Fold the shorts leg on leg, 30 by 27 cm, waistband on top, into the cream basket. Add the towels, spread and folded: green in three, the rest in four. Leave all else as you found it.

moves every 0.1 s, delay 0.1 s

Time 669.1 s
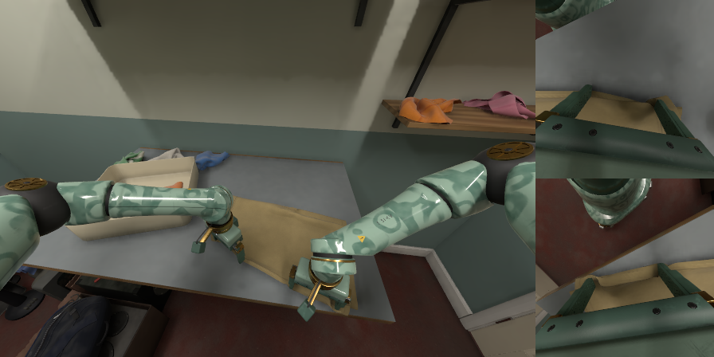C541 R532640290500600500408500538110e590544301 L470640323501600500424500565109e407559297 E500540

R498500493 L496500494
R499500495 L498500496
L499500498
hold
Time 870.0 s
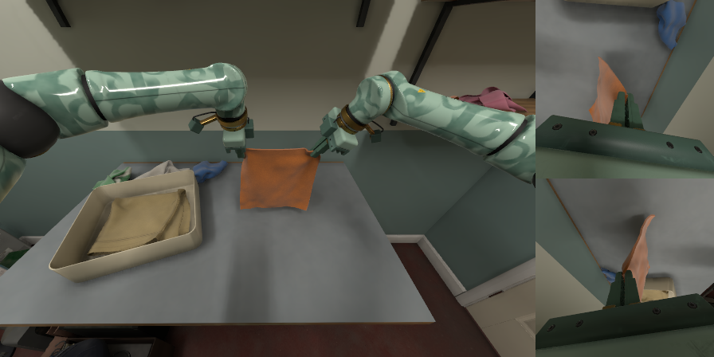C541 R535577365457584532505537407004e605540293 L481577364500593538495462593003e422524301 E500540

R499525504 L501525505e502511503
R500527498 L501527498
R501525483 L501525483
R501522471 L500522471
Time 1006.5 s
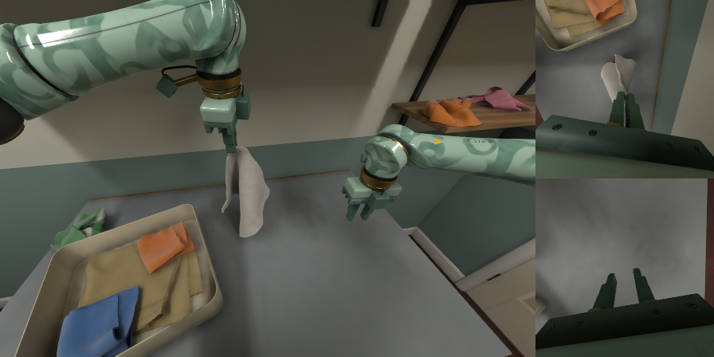C541 R562604326500600500600500508031e618536282 L481557338496598520507480598005e419518298 E500540

B482477513
B478473517
B475469520
B473465521
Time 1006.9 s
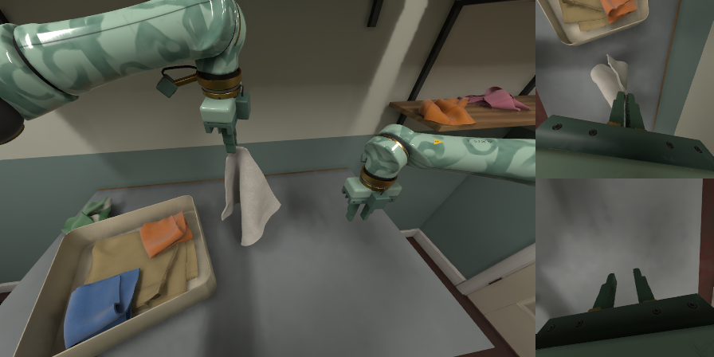C541 R562604327500600500600500508031e616536283 L481557338496598520507480598005e417519300 E500540

B471463522
B470463523
L500499499 B471463523
B473465521
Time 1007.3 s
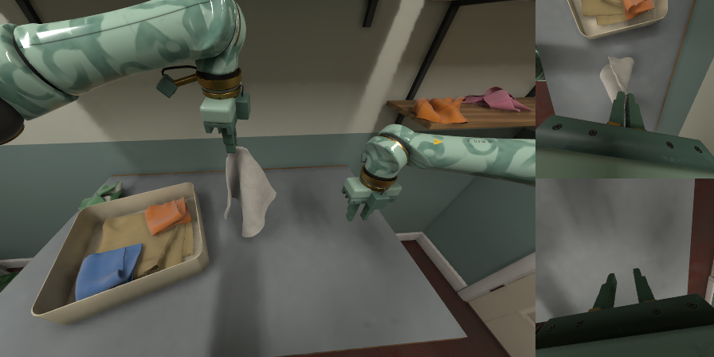C541 R562604327500600500600500508031e617536283 L481556338496598520507480598005e418519298 E500540

B475469519
B478473517
B482477514
B486483510
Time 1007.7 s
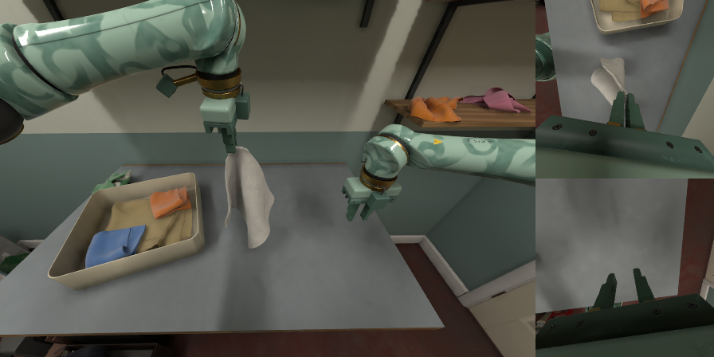C541 R562604327500600500600500508031e616536283 L481556338496598520507480598005e417519300 E500540

B491490506
hold
hold
hold
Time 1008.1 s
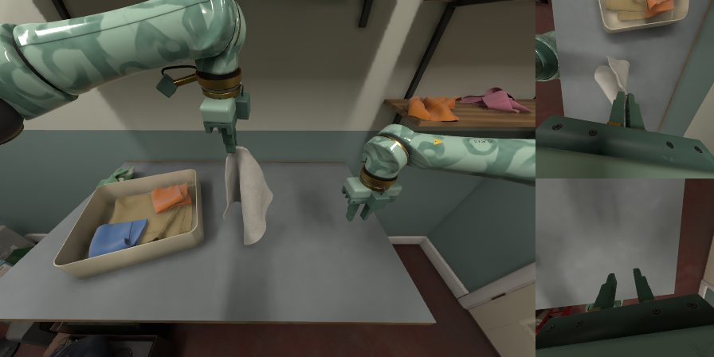C541 R562604327500600500600500508031e617536283 L481556338496598520507480598005e418519298 E500540

hold
hold
hold
hold
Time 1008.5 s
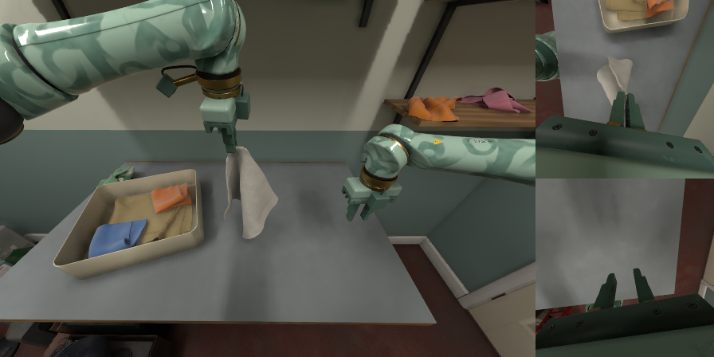C541 R562604327500600500600500508031e617536283 L481556338496598520507480598005e418519298 E500540

hold
hold
hold
hold
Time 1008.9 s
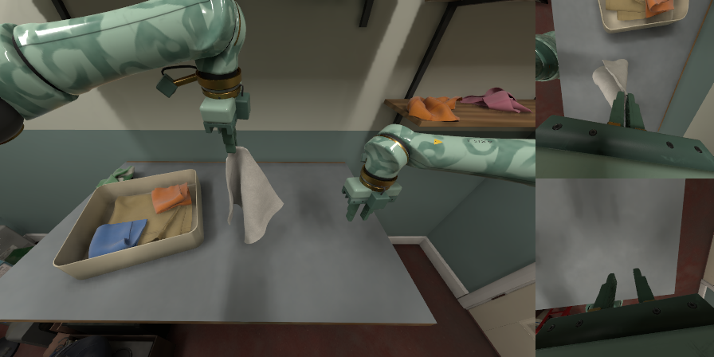C541 R562604327500600500600500508031e617536283 L481556338496598520507480598005e418518298 E500540

hold
hold
hold
hold
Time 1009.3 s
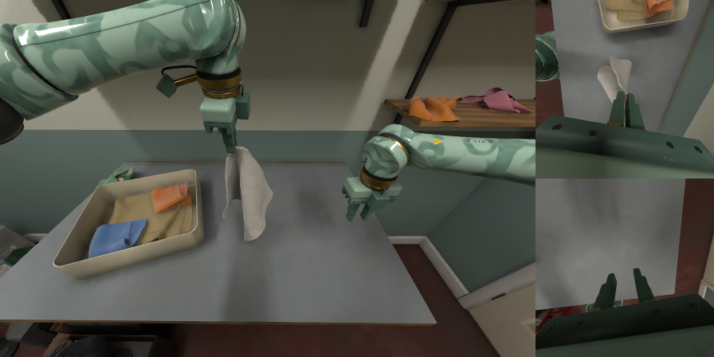C541 R562604327500600500600500508031e617536283 L481556338496598520507480598005e418518298 E500540

hold
hold
hold
hold
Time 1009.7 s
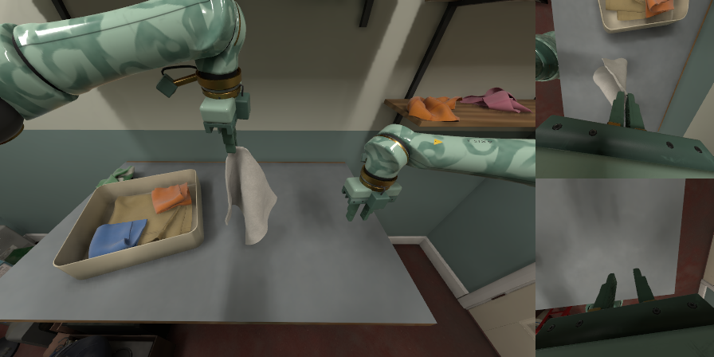C541 R562604327500600500600500508031e617536283 L481556338496598520507480598005e418518298 E500540

hold
hold
hold
hold
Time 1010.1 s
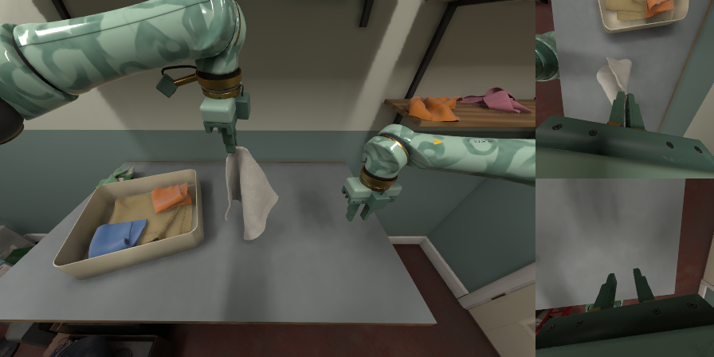C541 R562604327500600500600500508031e617536283 L481556338496598520507480598005e418518298 E500540

hold
hold
hold
hold
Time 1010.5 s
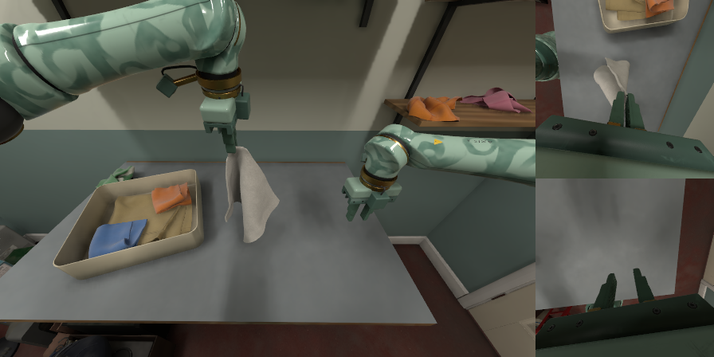C541 R562604327500600500600500508031e617536283 L481556338496598520507480598005e418518298 E500540

hold
hold
hold
hold
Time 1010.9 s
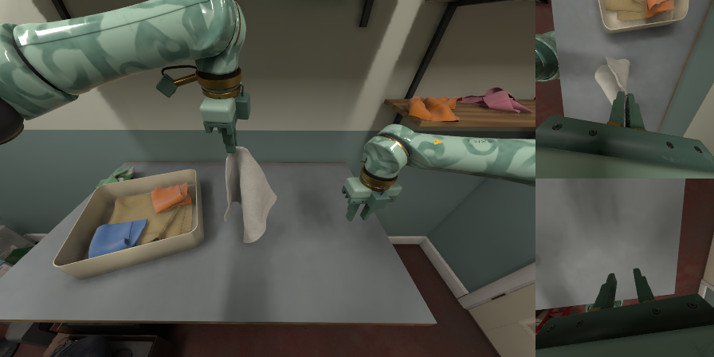C541 R562604327500600500600500508031e617536283 L481556338496598520507480598005e418518298 E500540

hold
hold
hold
hold
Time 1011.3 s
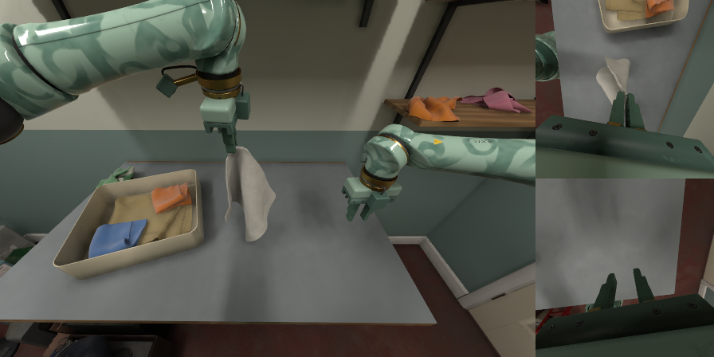C541 R562604327500600500600500508031e617536283 L481556338496598520507480598005e418518298 E500540

hold
hold
hold
hold
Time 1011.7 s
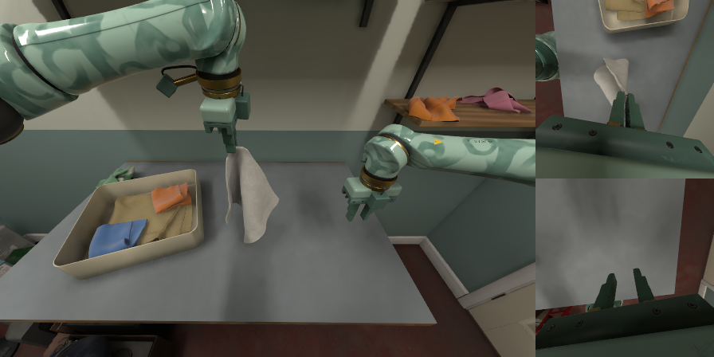C541 R562604327500600500600500508031e617536283 L481556338496598520507480598005e418518298 E500540

hold
hold
hold
hold
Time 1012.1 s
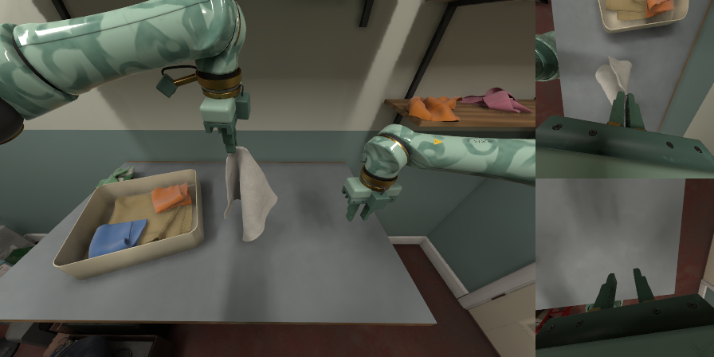C541 R562604327500600500600500508031e617536283 L481556338496598520507480598005e418518298 E500540

hold
hold
hold
hold
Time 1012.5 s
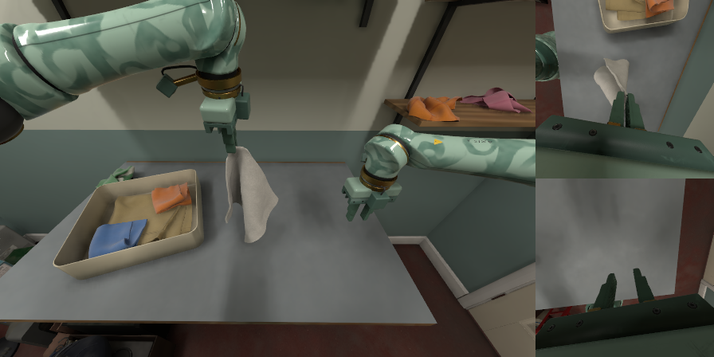C541 R562604327500600500600500508031e617536283 L481556338496598520507480598005e418518298 E500540

hold
hold
hold
hold
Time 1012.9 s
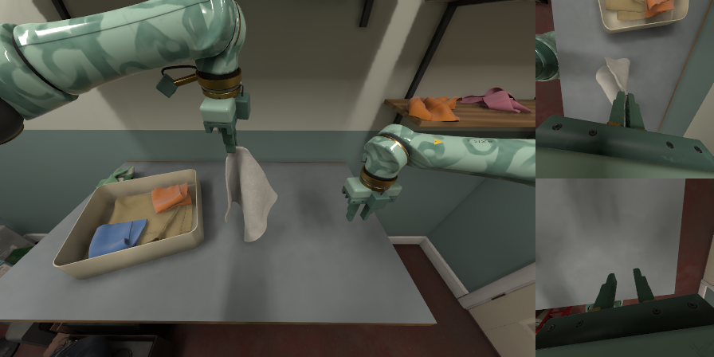C541 R562604327500600500600500508031e617536283 L481556338496598520507480598005e418518298 E500540

hold
hold
hold
hold
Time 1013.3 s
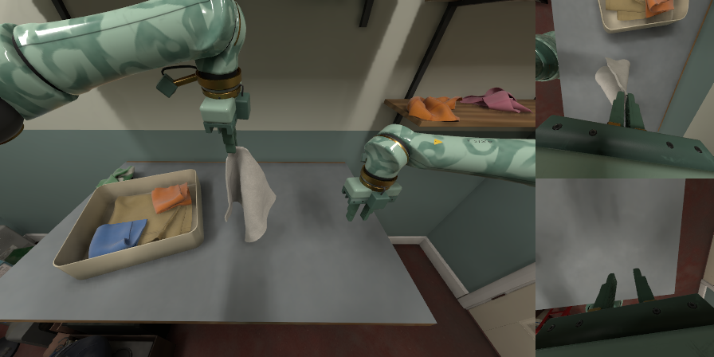C541 R562604327500600500600500508031e617536283 L481556338496598520507480598005e418518298 E500540

hold
hold
hold
hold
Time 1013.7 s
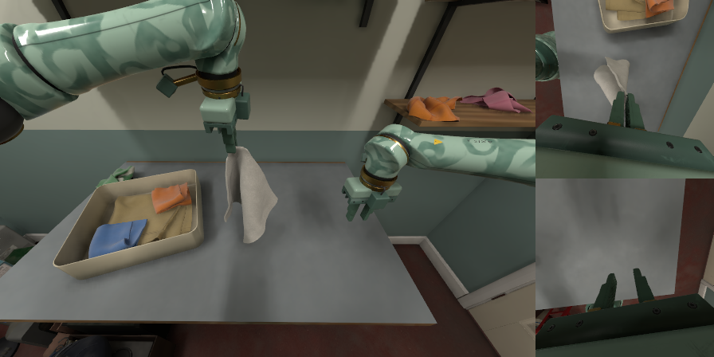C541 R562604327500600500600500508031e617536283 L481556338496598520507480598005e418518298 E500540

hold
hold
hold
hold
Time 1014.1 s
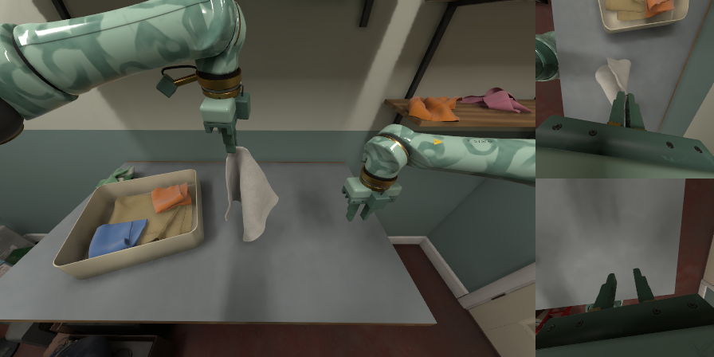C541 R562604327500600500600500508031e617536283 L481556338496598520507480598005e418518298 E500540

hold
hold
hold
hold
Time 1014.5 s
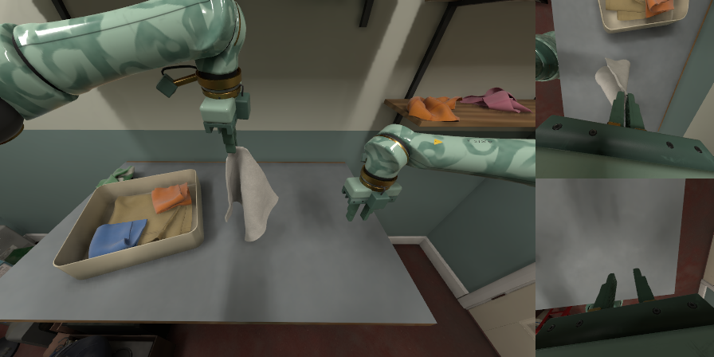C541 R562604327500600500600500508031e617536283 L481556338496598520507480598005e418518298 E500540

hold
hold
hold
hold
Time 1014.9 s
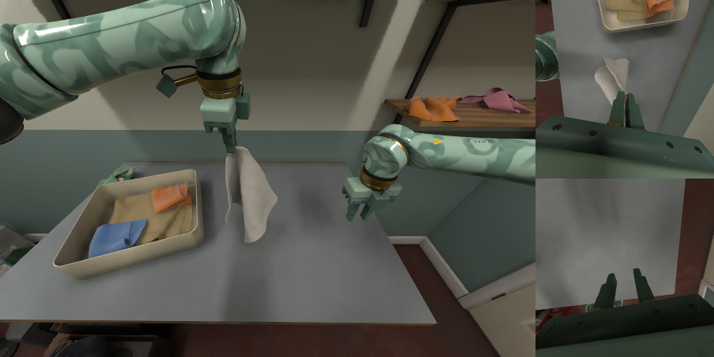C541 R562604327500600500600500508031e617536283 L481556338496598520507480598005e418518298 E500540

hold
hold
hold
hold
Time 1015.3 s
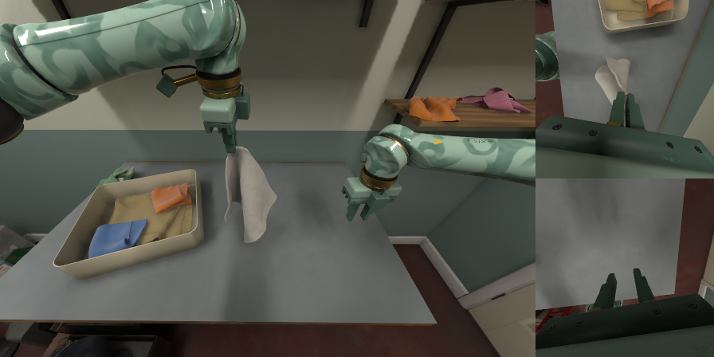C541 R562604327500600500600500508031e617536283 L481556338496598520507480598005e418518298 E500540

hold
hold
R498499500498503501515 L500499499500502500500
R495499501496507501500 L500499499500504500500
R493500502494511501500 L500500499500506501500
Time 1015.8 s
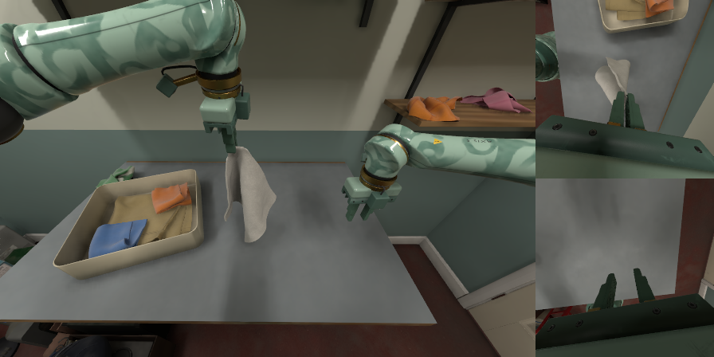C541 R562604327500600499600500507045e617536283 L481556338496598520508480598005e418519298 E500540

R492500503493513502500 L499500500500508501500
R491500503493514502500 L499499500500509501500
R490500503493515502500 L499499499499509501500
R490499502492515503500 L500499498499509501500
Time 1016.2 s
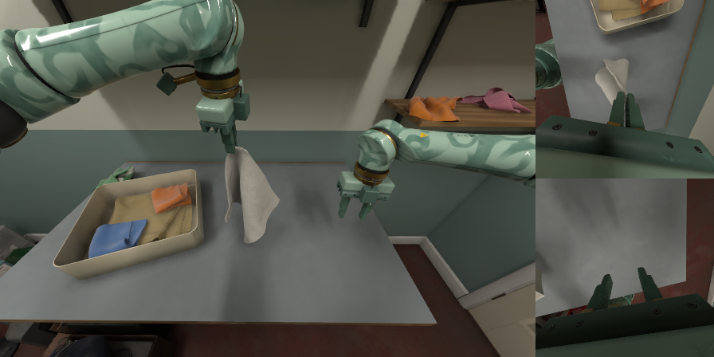C541 R559604328496599489599502488046e613537286 L481556338497598520520480596005e418520298 E500540

R490499502492514503500 L500500499500508501500
R490500503492514502500 L500500499500508501500
R489500502492514502500 L500499499500509501500
R489499502493514502500 L500499499500509501500
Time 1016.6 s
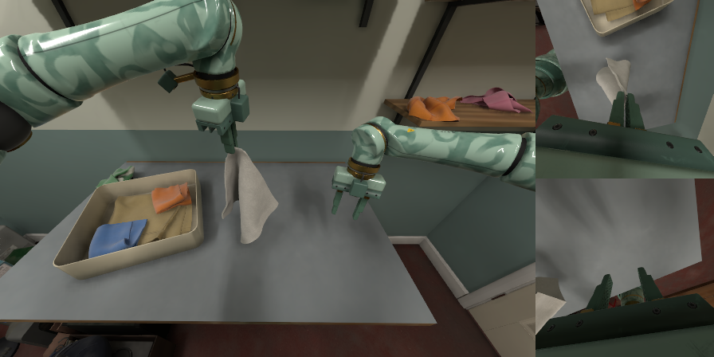C541 R555604329490597480595503469046e609540290 L481557338498598520530482593005e417522299 E500540

R489499502493515502500 L500499499500508501500
R488500502493514503500 L500500499499508501500
R488500503493514504500 L500500499499508501500
R488500503494515505500 L500499499500506501500
